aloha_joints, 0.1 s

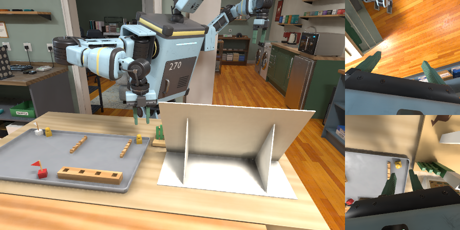R joints 91 100 -83 131 86 -81 67, 287 -449 967, 0 0 -100, 57 82 0, 35. L joints 19 119 18 109 124 -97 26, 346 430 1231, 0 0 -100, 0 100 0, 110. Torso joints 474. Base. Camera 918 -953 1339, -62 68 -40, 73 68 1
[0.324, 2.077, 0.322, 1.900, 2.165, -1.693, 0.447, 1.00, 1.592, 1.738, -1.457, 2.290, 1.496, -1.415, 1.166, 0.32, 0.474, 0.000, 0.000, 0.000]

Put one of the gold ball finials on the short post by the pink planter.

[0.320, 2.078, 0.321, 1.900, 2.163, -1.691, 0.446, 1.00, 1.527, 1.749, -1.509, 2.272, 1.428, -1.315, 1.179, 0.32, 0.474, 0.000, 0.000, 0.000]
